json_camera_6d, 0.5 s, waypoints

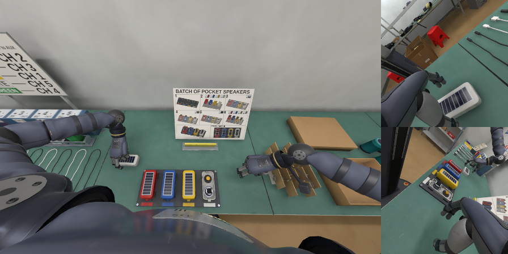R 265 215 576, 0 58 82, -100 -1 0, 52, tips 15 13 124, 24 80 126, 6 80 126, -10 40 66, -21 39 60. L -348 157 659, 0 59 81, 3 -81 59, 82, tips 15 2 124, 23 -95 125, 6 -95 125, -10 -40 66, -21 -39 59. Base. Camera 682, 0 -58 -81
{"right": {"position": [0.265, 0.215, 0.576], "rotation": [-0.004, 0.815, -0.579, -1.000, -0.006, -0.001], "gripper": 0.052, "thumb": [0.015, 0.013, 0.124], "index": [0.024, 0.080, 0.126], "middle": [0.006, 0.080, 0.126], "ring": [-0.010, 0.040, 0.066], "little": [-0.021, 0.039, 0.060]}, "left": {"position": [-0.348, 0.157, 0.659], "rotation": [-1.000, -0.019, 0.017, 0.026, -0.811, 0.585], "gripper": 0.082, "thumb": [0.015, 0.002, 0.124], "index": [0.023, -0.095, 0.125], "middle": [0.006, -0.095, 0.125], "ring": [-0.010, -0.040, 0.066], "little": [-0.021, -0.039, 0.059]}, "base": [0.000, 0.000, 0.000]}

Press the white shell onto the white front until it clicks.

{"right": {"position": [0.265, 0.215, 0.576], "rotation": [-0.004, 0.815, -0.579, -1.000, -0.006, -0.001], "gripper": 0.052, "thumb": [0.015, 0.013, 0.124], "index": [0.024, 0.081, 0.126], "middle": [0.006, 0.081, 0.125], "ring": [-0.010, 0.040, 0.066], "little": [-0.021, 0.038, 0.059]}, "left": {"position": [-0.351, 0.163, 0.670], "rotation": [-0.999, -0.035, 0.018, 0.039, -0.812, 0.583], "gripper": 0.080, "thumb": [0.015, -0.001, 0.124], "index": [0.023, -0.093, 0.125], "middle": [0.006, -0.092, 0.125], "ring": [-0.010, -0.040, 0.066], "little": [-0.021, -0.039, 0.059]}, "base": [0.000, 0.000, 0.000]}
